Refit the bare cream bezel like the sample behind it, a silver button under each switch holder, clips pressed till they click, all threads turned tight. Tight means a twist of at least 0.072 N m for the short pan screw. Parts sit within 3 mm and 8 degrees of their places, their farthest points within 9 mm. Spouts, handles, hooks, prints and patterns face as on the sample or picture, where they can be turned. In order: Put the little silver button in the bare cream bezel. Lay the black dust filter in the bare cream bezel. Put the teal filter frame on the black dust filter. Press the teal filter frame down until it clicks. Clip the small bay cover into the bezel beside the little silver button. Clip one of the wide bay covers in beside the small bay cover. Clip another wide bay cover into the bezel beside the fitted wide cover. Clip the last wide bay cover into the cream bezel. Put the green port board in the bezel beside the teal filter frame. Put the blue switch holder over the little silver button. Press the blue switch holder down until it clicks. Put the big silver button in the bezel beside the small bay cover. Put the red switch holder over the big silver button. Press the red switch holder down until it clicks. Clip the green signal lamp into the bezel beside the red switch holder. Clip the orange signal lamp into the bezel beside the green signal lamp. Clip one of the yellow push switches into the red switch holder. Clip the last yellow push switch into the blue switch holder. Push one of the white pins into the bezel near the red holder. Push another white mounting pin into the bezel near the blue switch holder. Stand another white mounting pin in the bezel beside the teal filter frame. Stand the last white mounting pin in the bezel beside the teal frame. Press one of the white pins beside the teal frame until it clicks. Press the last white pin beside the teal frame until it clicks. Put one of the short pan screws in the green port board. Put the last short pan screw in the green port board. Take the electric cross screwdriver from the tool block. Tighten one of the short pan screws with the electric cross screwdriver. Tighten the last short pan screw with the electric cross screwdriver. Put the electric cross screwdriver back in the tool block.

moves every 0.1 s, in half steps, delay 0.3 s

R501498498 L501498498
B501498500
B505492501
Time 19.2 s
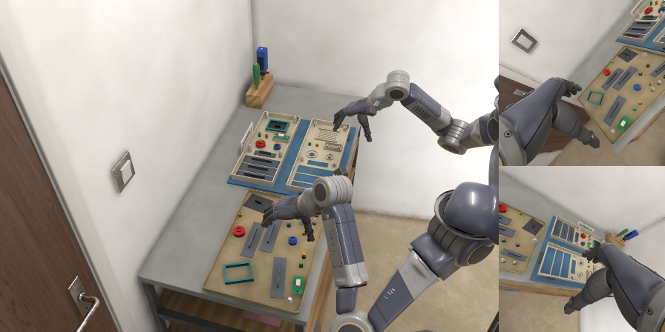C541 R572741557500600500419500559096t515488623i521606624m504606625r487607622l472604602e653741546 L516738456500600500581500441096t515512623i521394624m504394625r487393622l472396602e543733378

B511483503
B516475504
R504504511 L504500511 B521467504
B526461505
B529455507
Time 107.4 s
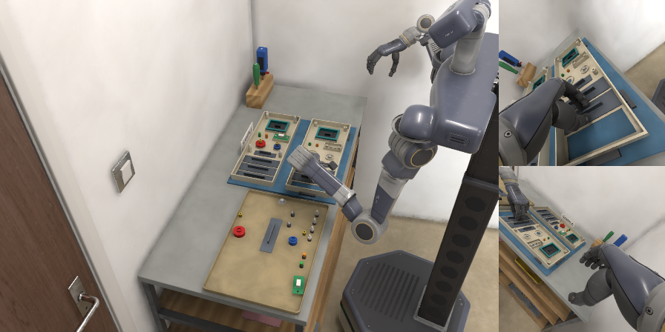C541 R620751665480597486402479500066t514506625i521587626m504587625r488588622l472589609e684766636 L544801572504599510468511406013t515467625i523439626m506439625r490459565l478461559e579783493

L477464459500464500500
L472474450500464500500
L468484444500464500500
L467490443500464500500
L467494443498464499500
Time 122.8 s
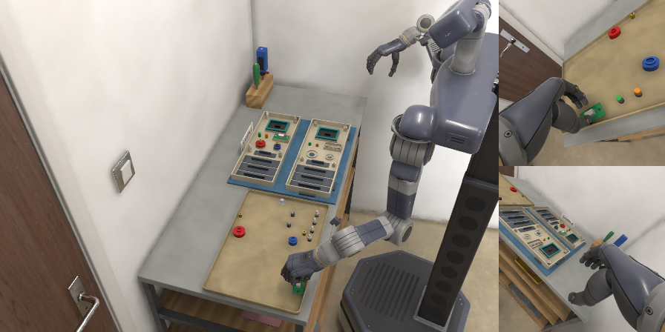C541 R620751665480597486402479500066t514506625i521587626m504587625r488588622l472589609e684766636 L522797458494600501599506484020t515471625i524436625m506436625r490460566l479461559e598786494

L501518498
L501512498
hold
hold
Lt500495500i500503500m500504500
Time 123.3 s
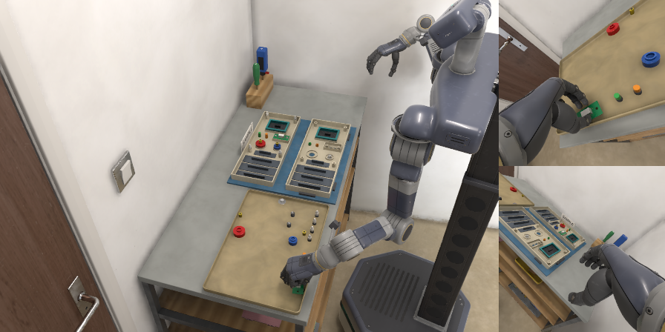C541 R620751665480597486402479500066t514506625i521587626m504587625r488588622l472589609e684766636 L521801458494600501599506484020t515471625i524436625m506436625r490460566l479461559e599787496

Lt500494500i500504500m500505500
Lt500494500m500505500
Lt500494500i500504500m500505500
Lt500499500i500504501m500500499
Li500504500m500499499
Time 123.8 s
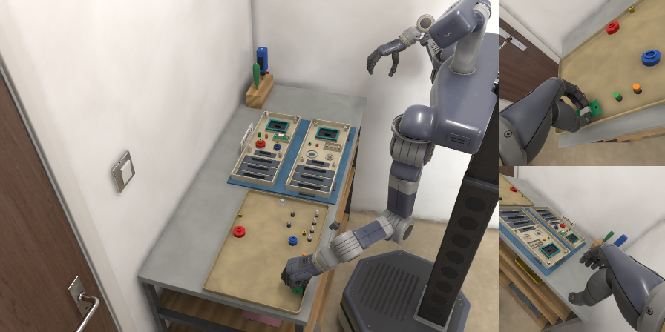C541 R620751665480597486402479500066t514506625i521587626m504587625r488588622l472589609e684766636 L521801458494600501599506484014t515467625i524438625m506439625r490460566l479461559e600787496

Lt500493498i500501499m500503499
Lt501486496i499503498m500506499r500500498l500500498
Lt502480493i498506497m500509497r500500497
Lt502479492i498508497m499509496l501500497
Lt502481493r500500497
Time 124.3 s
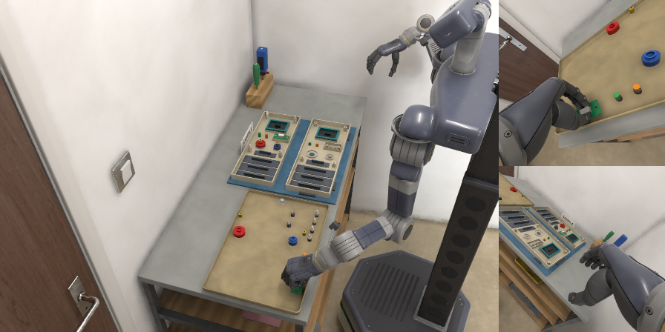C541 R620751665480597486402479500066t514506625i521587626m504587625r488588622l472589609e684766636 L521801458494600501599506484010t515466625i524442626m506440625r490460566l479461559e600787496

Lt501482494r500500497l501500497
Lr500500497
Lr500500497l500500498
Lr500500497l500500498
L501496498
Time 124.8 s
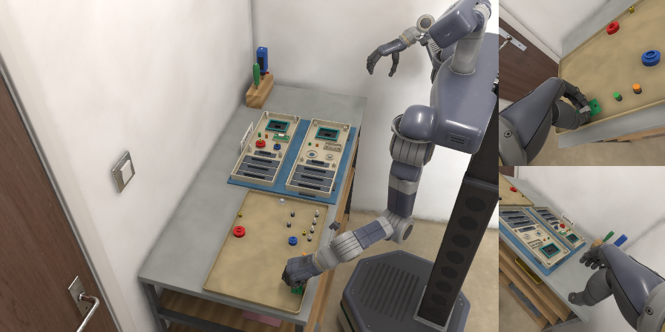C541 R620751665480597486402479500066t514506625i521587626m504587625r488588622l472589609e684766636 L521801458494600501599506484007t515463625i523441625m506441625r491460562l480461556e600787496

L501480498m500509496r499499498l500499498
L502462501500502500500
L502442520500510500500
L506430542500520500500r500499499l500499499
L510442569500526500500
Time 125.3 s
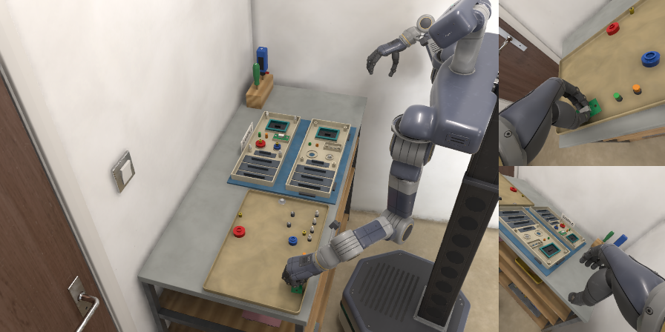C541 R620751665480597486402479500066t514506625i521587626m504587625r488588622l472589609e684766636 L521800458494600501599506484007t515463625i523441625m506441625r491460558l479460553e599787495

L512462591502530501500
L514480601503532500500r500498499l500499500
L517492604501530498500
L519498602500530500500
L519500602500530500500
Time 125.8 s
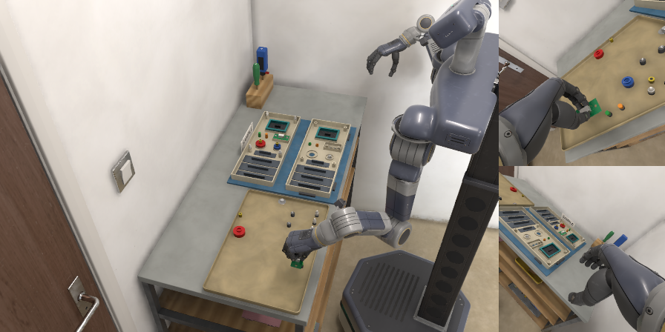C541 R620751665480597486402479500066t514506625i521587626m504587625r488588622l472589609e684766636 L523785473494600502594506466007t515463625i523441625m506441625r490459556l478459551e596786492

L520500603503532500500
L520500603503532500500
L521498602500530500500
L523498600500530500500
L523500600502530501500
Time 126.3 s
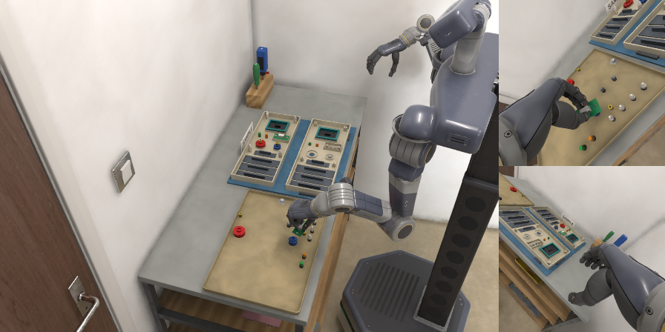C541 R620751665480597486402479500066t514506625i521587626m504587625r488588622l472589609e684766636 L528784502495600503580506441007t515463625i523441625m506441625r490457556l478458551e601787499

L523500600503530500500
L525498600501532498500
L525498600500532500500
L528500600502530501500
L530500598503530500500
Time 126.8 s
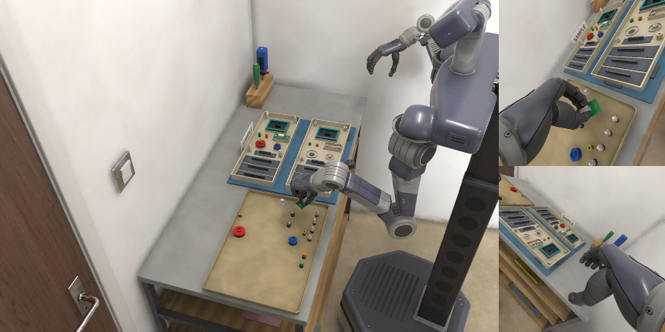C541 R620751665480597486402479500066t514506625i521587626m504587625r488588622l472589609e684766636 L534784530496600505560506420007t515463625i523441625m506441625r490457556l478458551e604787501

L531500600503530500500
L531500600502530501500e435492484
L532498598502530501500t500483494m499510495e425486489
L535498595503530500500e421482501
L539498596503530500500e422478515
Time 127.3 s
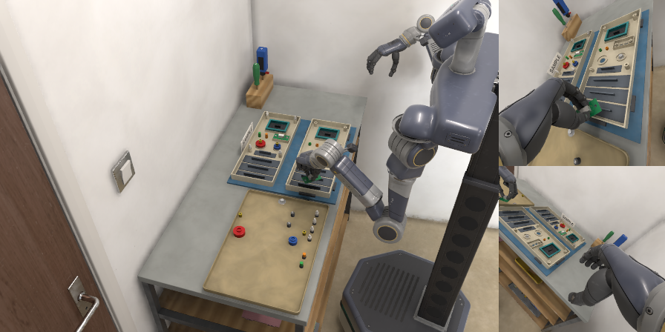C541 R620751666480597486402479500066t514506625i521587626m504587625r488588622l472589609e684766636 L542784558498600505534506406007t515463625i523441625m506441625r490457556l478458551e595786497

L539498596503530500500e424476528
L542498596503530500500
L545500593501530498500
L548502593500532500500
L547508590502532501500
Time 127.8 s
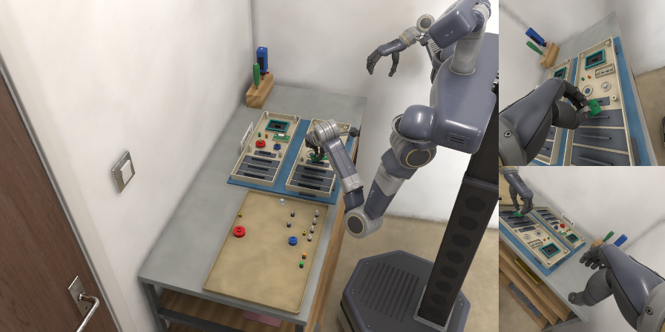C541 R620751665480597486402479500066t514506625i521587626m504587625r488588622l472589609e684766636 L552784585500600506506506400007t515463625i523441625m506442625r490457556l478458551e573781499

L547520584503530500500
L542532575504526498500
L528542547503518500500
L512546520503512500500
L502530504
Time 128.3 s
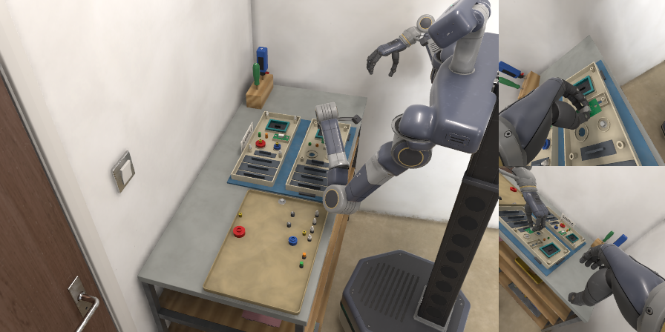C541 R620751666480597486402479500066t514506625i521587626m504587625r488588622l472589609e684766636 L566787610501600505477505403007t515463625i523441625m506442625r490457556l478458551e560773515

hold
hold
hold
hold
hold
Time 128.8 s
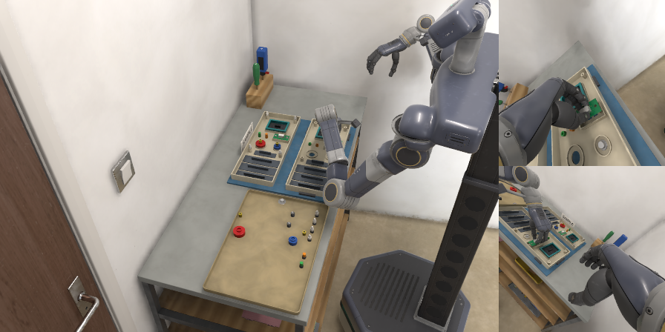C541 R620751665480597486402479500066t514506625i521587626m504587625r488588622l472589609e684766636 L570796617502600506467506406007t515463625i523441625m506442625r490457556l478458551e561773518

hold
L500498494
hold
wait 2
L498502499493500502500
L498506499486500501500
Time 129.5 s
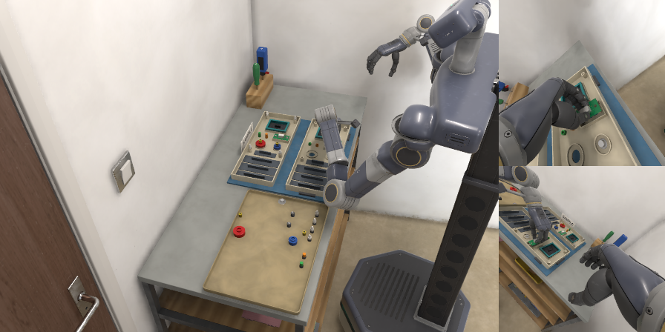C541 R620751666480597486402479500066t514506625i521587626m504587625r488588622l472589609e684766636 L569796617502600506467506406007t515463625i523441625m506442625r490457556l478458551e561773518

L498508499486500501500
L500510500489500501500
L501508498
L501506498
L500506497
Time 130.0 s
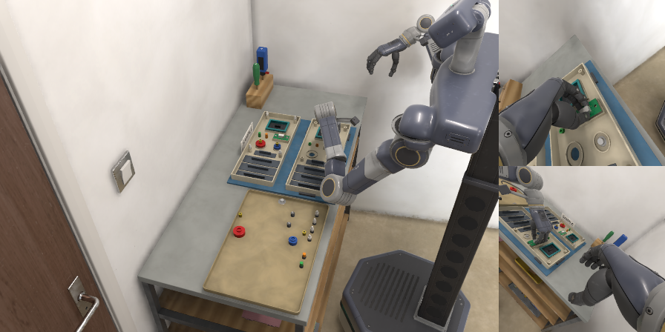C541 R620751666480597486402479500066t514506625i521587626m504587625r488588622l472589609e684766636 L569797617501600497467498406007t515463625i523441625m506442625r490457556l478458551e559771521

L498504499
L500502497
L502500494
L502500494
L501502498
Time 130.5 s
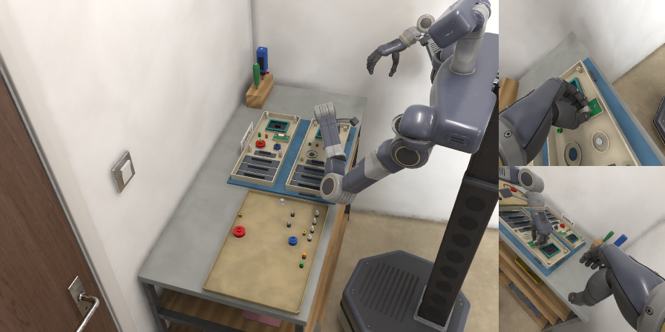C541 R620751665480597486402479500066t514506625i521587626m504587625r488588622l472589609e684766636 L569799617501600495467496406007t515463625i523441625m506442625r490457556l478458551e559770522

Lt500484494m500510495
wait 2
L500500497t500491498i500504499m500505498
L500498497t500499500i500499500m499500500
Lt500501500i500498500m500498500
Lt500502500i500497500m500497500
Lt500504500i500497500m500497500
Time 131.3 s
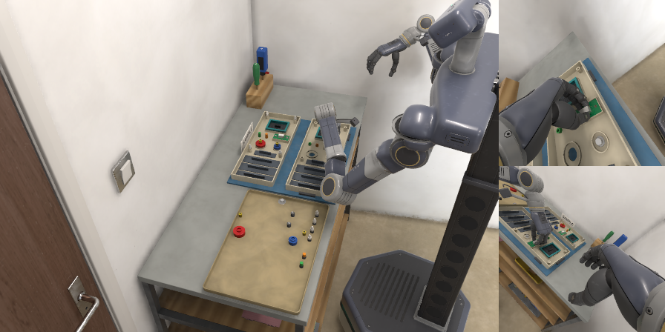C541 R620751666480597486402479500066t514506625i521587626m504587625r488588622l472589609e684766636 L569799617501600496467496406008t515464625i524442625m506442625r490457556l478458551e559771522

Lt500508500i500495500m500495500r500501502l500501501
Lt500508499i500497500m500497500r500503503l501502505
Lt500508499i500499500r500502506l500501503
L501496498t500502500i500499501r500501504l501502503
L501480498t500499501l501502503e489490504
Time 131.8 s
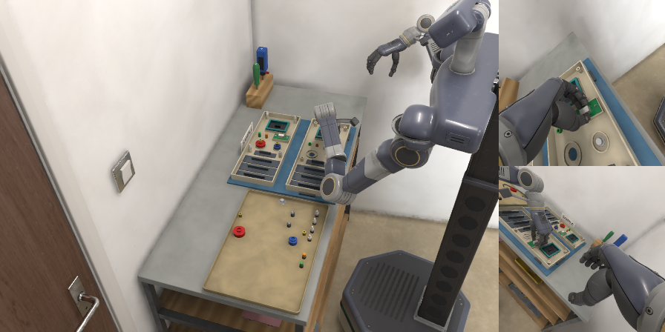C541 R620751666480597486402479500066t514506625i521587626m504587625r488588622l472589609e684766636 L569799617501600496467496406017t515468625i523437625m506436625r490458557l478459552e559770522

L501464498r500500502e484484507
L500454497t500498500r500500502l500500502
L500452497r500500502
L501468498r500500502l500500501
Lr500500502l500500502
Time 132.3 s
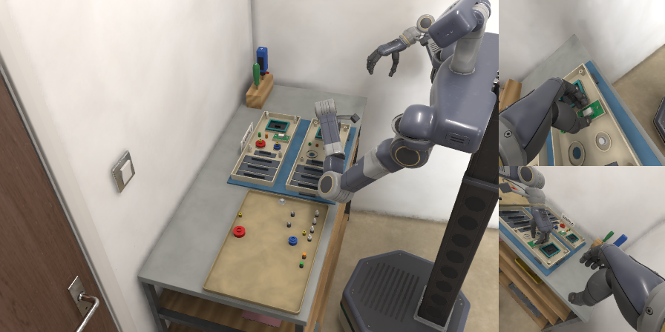C541 R620751666480597486402479500066t514506625i521587626m504587625r488588622l472589609e684766636 L569794617501600496467496406021t515472625i523435626m506435625r490460563l479462557e557769522

Lr500500502
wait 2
Lt500505501i500494501m500504498
Lt499517502i498481502m499515486
Lt500531501i495468500m499522467
Lt500534498i495467497m500516461
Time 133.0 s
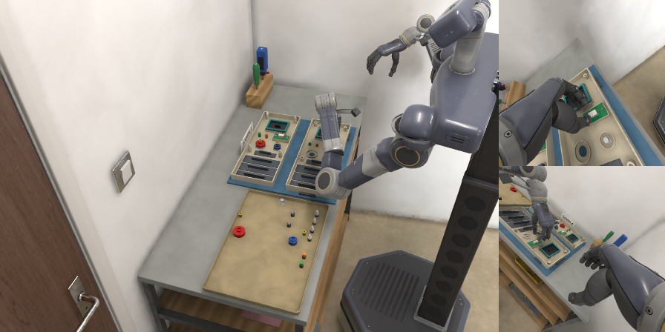C541 R620751666480597486402479500066t514506625i521587626m504587625r488588622l472589609e684766636 L569789617501600496467496406020t515471624i523435626m506435625r490460566l478461560e555766524

L501498496t501525496i494478496m501504471
Lm501500485
Lm501501494
Lm500500495
hold
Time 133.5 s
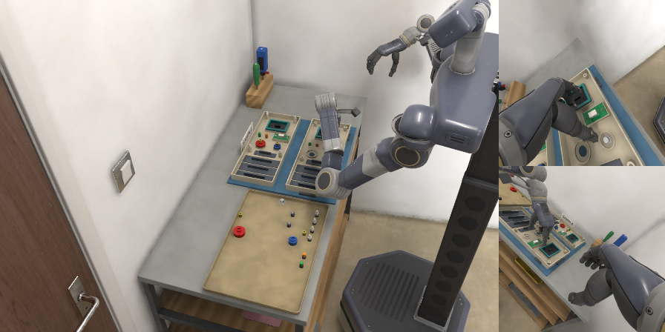C541 R620751666480597486402479500066t514506625i521587626m504587625r488588622l472589609e684766636 L569789617501600496467496406065t515507624i518397625m505457583r490460566l478461560e555767524

hold
hold
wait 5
L491492477500498500500t499487501i499507501
L482486453500494500500t499482501i499512501
L471486429503486500500t500484501i500512501
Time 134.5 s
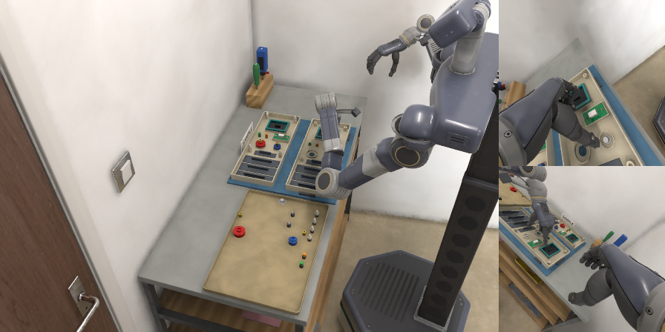C541 R620751666480597486402479500066t514506625i521587626m504587625r488588622l472589609e684766636 L569789617501600496467496406071t515512623i516395624m506457575r490460566l478461560e555767524

L464492409503480500500t500486500i500508499
L460496398502478501500t500486500i500509499
L460498396500480500500t500488500i500511500e542534426
L460498396500480500500t500496500i500512500e550530432
L459500397500478500500t500498500i500506500e560530441
